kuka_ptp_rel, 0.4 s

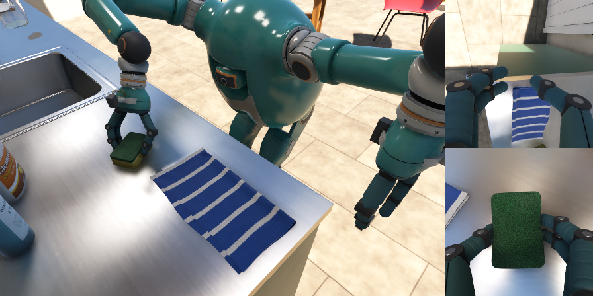R joints 138 44 -93 103 83 -61 155, 548 66 25, 44 25 -86, 49 -87 0, 55, tips 0 -37 146, 12 35 147, -12 35 147. L joints 8 104 51 78 -83 112 -2, 419 578 148, 16 0 -99, 99 -4 16, 30, tips 0 24 146, 12 -23 147, -12 -23 146. Torso joints 366. Camera 719 614 497, -47 -55 -69, -73 68 -4

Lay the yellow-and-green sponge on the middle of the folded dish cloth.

R: PTP_REL {A1 1.68, A2 0.19, A3 1.00, A4 -0.96, A5 2.54, A6 -1.26, A7 -1.55}
R: GRIP(22.3)
R: SET_thumb({thumb_x 0.0, thumb_y 15.0, thumb_z -4.0})
R: SET_index({index_x 0.0, index_y -13.9, index_z -3.1})
R: SET_middle({middle_x 0.0, middle_y -13.9, middle_z -2.8})
L: PTP_REL {A1 0.05, A2 -0.01, A3 0.08, A4 -0.03, A5 -0.04, A6 0.09, A7 -0.02}
L: GRIP(30.1)
